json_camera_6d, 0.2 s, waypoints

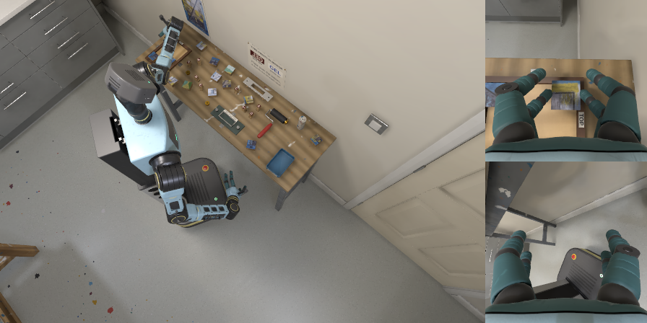R -40 113 1689, 8 -63 78, 59 66 47, 112, tips 19 -66 131, 19 66 131, -19 66 131, -19 -66 131. L -447 -760 1794, -42 -15 89, 68 -71 20, 57, tips 19 37 131, 19 -37 131, -19 -30 131, -19 29 131. Base. Camera 2324, -5 -32 -95
{"right": {"position": [-0.040, 0.113, 1.689], "rotation": [0.806, -0.420, -0.418, 0.587, 0.657, 0.473], "gripper": 0.112, "thumb": [0.019, -0.066, 0.131], "index": [0.019, 0.066, 0.131], "middle": [-0.019, 0.066, 0.131], "ring": [-0.019, -0.066, 0.131]}, "left": {"position": [-0.447, -0.760, 1.794], "rotation": [-0.603, -0.691, -0.399, 0.679, -0.707, 0.199], "gripper": 0.057, "thumb": [0.019, 0.037, 0.131], "index": [0.019, -0.037, 0.131], "middle": [-0.019, -0.030, 0.131], "ring": [-0.019, 0.029, 0.131]}, "base": [0.000, 0.000, 0.000]}

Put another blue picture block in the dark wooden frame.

{"right": {"position": [-0.040, 0.113, 1.689], "rotation": [0.807, -0.419, -0.416, 0.586, 0.656, 0.476], "gripper": 0.112, "thumb": [0.019, -0.066, 0.131], "index": [0.019, 0.066, 0.131], "middle": [-0.019, 0.066, 0.131], "ring": [-0.019, -0.066, 0.131]}, "left": {"position": [-0.447, -0.759, 1.795], "rotation": [-0.608, -0.685, -0.400, 0.672, -0.713, 0.200], "gripper": 0.056, "thumb": [0.019, 0.037, 0.131], "index": [0.019, -0.037, 0.131], "middle": [-0.019, -0.016, 0.128], "ring": [-0.019, 0.015, 0.128]}, "base": [0.000, 0.000, 0.000]}
